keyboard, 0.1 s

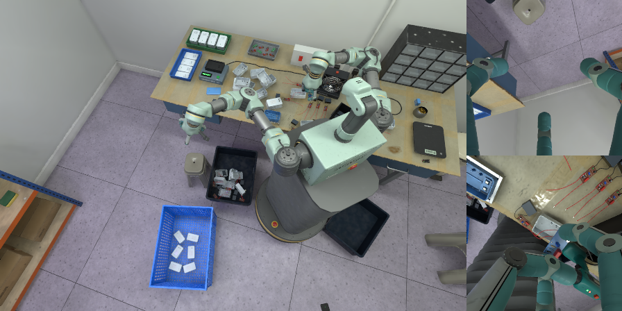R 376 1055 837, 1 100 0, 98 -1 -18, 37, tips 0 26 111, 23 14 147, -23 14 147. L -242 1029 591, -30 94 16, -22 9 -97, 88, tips 0 52 147, 45 -26 147, -45 -26 147. Base. Camera 1275, -2 91 41, 100 2 0

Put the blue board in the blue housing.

R> a17 f11 s2 q8 x15
